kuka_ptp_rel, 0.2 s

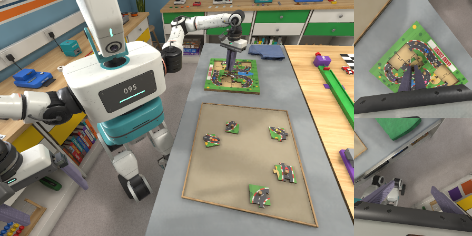R joints -7 127 28 115 130 -89 37, 342 -318 195, 0 0 -100, 0 -100 0, 128. L joints 84 140 -73 112 -81 100 -111, 80 603 85, 0 0 -100, -100 -10 0, 10. Torso joints 194. Base. Camera 669 -136 628, -60 36 -71, 58 81 -8

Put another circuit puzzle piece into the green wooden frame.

R: PTP_REL {A1 0.17, A2 -0.21, A3 -0.14, A4 0.05, A5 -0.09, A6 -0.11, A7 -0.07}
L: PTP_REL {A1 -0.04, A2 -0.02, A3 0.12, A4 0.21, A5 0.06, A6 0.03, A7 0.25}
L: GRIP(0.0)
SET_base({forward -4.2, left 0.0, turn_left 1.17})
